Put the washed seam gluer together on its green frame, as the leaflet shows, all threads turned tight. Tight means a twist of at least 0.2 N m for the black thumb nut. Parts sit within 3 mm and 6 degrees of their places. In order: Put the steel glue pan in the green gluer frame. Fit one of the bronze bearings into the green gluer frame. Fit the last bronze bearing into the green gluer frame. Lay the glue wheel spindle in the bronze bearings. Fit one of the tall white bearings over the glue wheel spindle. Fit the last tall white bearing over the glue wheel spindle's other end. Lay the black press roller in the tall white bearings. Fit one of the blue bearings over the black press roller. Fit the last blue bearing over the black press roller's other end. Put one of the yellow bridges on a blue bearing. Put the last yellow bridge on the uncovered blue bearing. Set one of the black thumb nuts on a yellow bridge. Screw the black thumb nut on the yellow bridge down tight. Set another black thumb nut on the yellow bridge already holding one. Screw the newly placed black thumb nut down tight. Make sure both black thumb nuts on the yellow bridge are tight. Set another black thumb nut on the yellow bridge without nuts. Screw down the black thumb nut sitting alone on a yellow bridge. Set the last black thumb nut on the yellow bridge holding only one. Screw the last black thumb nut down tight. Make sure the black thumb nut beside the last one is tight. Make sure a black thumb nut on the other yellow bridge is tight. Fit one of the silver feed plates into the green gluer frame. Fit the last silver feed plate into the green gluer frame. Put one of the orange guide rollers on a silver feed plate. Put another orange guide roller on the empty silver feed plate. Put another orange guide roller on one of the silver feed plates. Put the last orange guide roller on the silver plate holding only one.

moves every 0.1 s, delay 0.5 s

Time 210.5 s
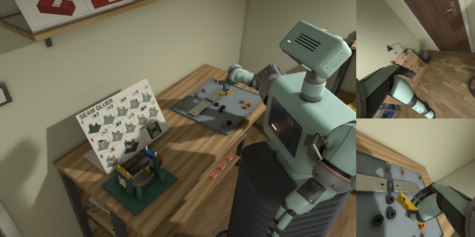C538 R563718592500600501484499599014t512524605i517551605m503551605e634691545 L556629332500600500584500555081t513510603i518411604m503410605e636618318

R460488476499482500500
R460489476500482500500
R460489476500482501500
R460488475499481501500
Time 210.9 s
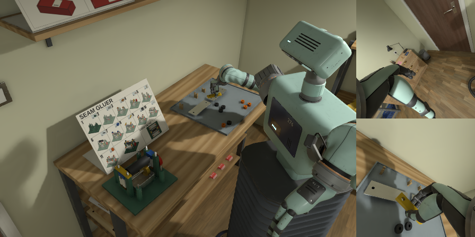C538 R545713581500600501457499590014t512524605i517551605m503551605e625691553 L556629332500600500584500555081t513510603i518411604m503410605e636618318

R461488475499481501500
R462489475500482501500
R463490474500482500500
R465490472499482500500
